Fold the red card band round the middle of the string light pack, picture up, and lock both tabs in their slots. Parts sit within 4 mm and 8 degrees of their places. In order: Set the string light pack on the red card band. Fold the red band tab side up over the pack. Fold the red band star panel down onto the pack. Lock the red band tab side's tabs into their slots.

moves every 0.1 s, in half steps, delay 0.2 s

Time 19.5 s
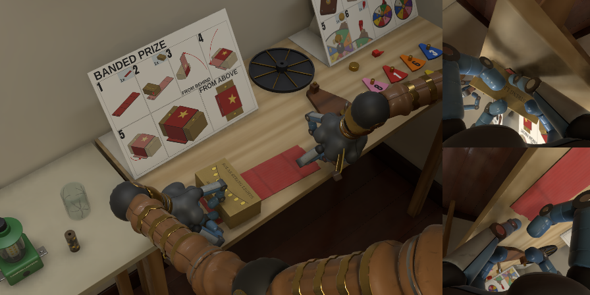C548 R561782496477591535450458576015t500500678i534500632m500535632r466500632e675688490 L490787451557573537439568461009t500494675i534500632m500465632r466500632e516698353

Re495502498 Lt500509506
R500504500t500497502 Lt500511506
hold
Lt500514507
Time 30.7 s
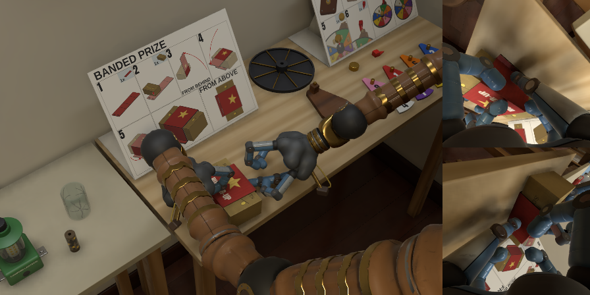C548 R516779475420557484441420509017t500499680i534500632m500535632r465500632e656680500 L486781456529594518421534449012t500497678i534500632m500466632r466500632e518699354

R565426527 L445428462500500500500
R563430526 L445432462
R539456516 L464456476
hold
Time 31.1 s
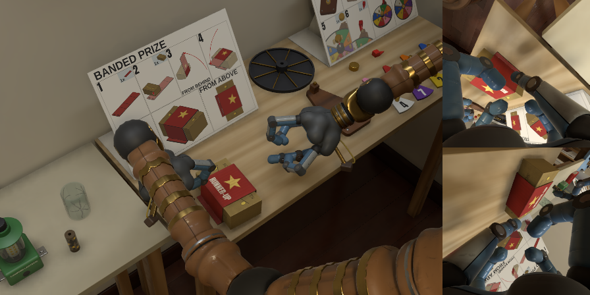C548 R530764482419557484441420509016t500500678i534500632m500535632r465500632e670667508 L474766448528594519421534449014t500499678i534500632m500466632r466500632e514698349

hold
hold
hold
hold
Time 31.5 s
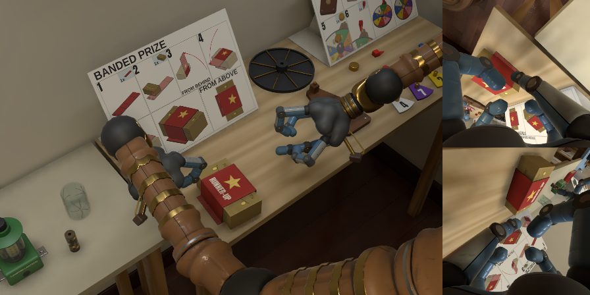C548 R533761483420557484441420509016t500500678i534500632m500535632r465500632e674661510 L471762447529594518421534449014t500499678i534500632m500466632r466500632e511696348

hold
L500498496
hold
hold
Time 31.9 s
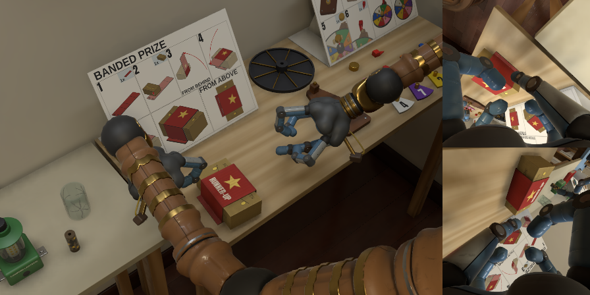C548 R533760483420557484441420509016t500500678i534500632m500535632r465500632e674661510 L471762447529594518421534449014t500499678i534500632m500466632r466500632e511696348

hold
hold
hold
hold
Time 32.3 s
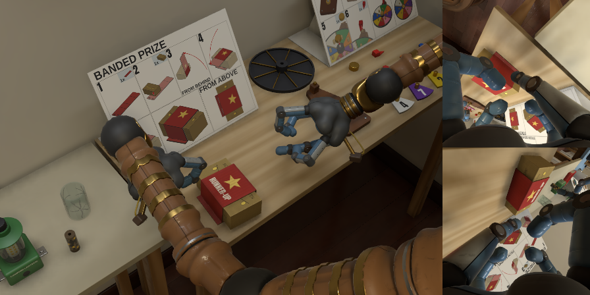C548 R533760483420557484441420509016t500500678i534500632m500535632r465500632e674661510 L471762446529594518421534449014t500499678i534500632m500466632r466500632e511696348

R501498497
hold
hold
hold
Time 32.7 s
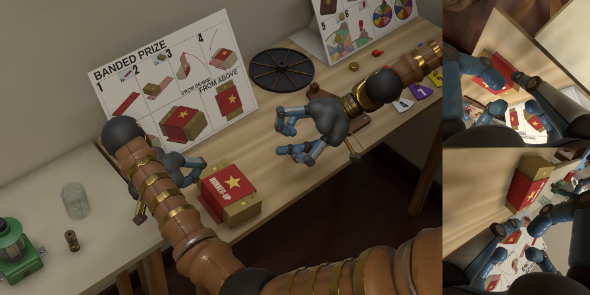C548 R533760483420557484441420509016t500500678i534500632m500535632r465500632e674661510 L471762446529594518421534449014t500499678i534500632m500466632r466500632e511696348

done
